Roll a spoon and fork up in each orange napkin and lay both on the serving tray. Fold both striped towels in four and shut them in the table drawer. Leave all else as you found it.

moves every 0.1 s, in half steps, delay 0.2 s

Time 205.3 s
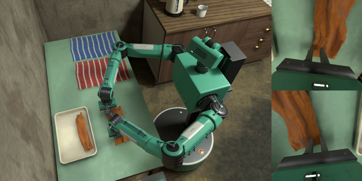C553 R461829449500600497404499472023e480770542 L478829404499600503596500528023e548747346

R497510499 L500510500e493506505
R498510501 L500510500e493506505
R500510500 L501510502e493506505
R500508500 L501510502e493506505
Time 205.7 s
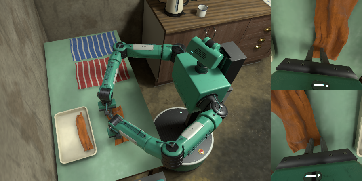C553 R460831449501600497404500472023e480771542 L478831404499600503596500528023e547747347

hold
hold
R500504500
R502504499500500500497 L502502499501500502497
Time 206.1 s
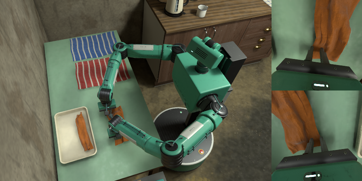C553 R460832449500600497404499472023e480771541 L478832404499600503596500528023e547747347

R503504501
R505504502500500500496 L504502500500500500493
L505500502
R505504502500500500494 L505500502500500500496
